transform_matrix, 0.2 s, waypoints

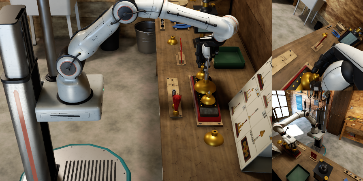R 669 75 127, 0 0 -100, -19 98 0, 21, tips 21 42 177, 33 84 178, 9 85 179, -14 57 94, -30 55 84. Base. Camera 325 -1452 1040, 1 82 -57, 100 -2 -1
matrix: -0.982 -0.190 0.001 0.669 -0.190 0.982 0.003 0.075 -0.001 0.003 -1.000 0.127; gripper: 0.021; thumb: 0.021 0.042 0.177; index: 0.033 0.084 0.178; middle: 0.009 0.085 0.179; ring: -0.014 0.057 0.094; little: -0.030 0.055 0.084
base: 0.000 0.000 0.000

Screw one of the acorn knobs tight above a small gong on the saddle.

matrix: -0.990 -0.139 0.006 0.669 -0.139 0.990 -0.004 0.074 -0.005 -0.004 -1.000 0.127; gripper: 0.004; thumb: 0.022 0.056 0.174; index: 0.033 0.081 0.177; middle: 0.009 0.080 0.176; ring: -0.014 0.057 0.091; little: -0.029 0.056 0.082
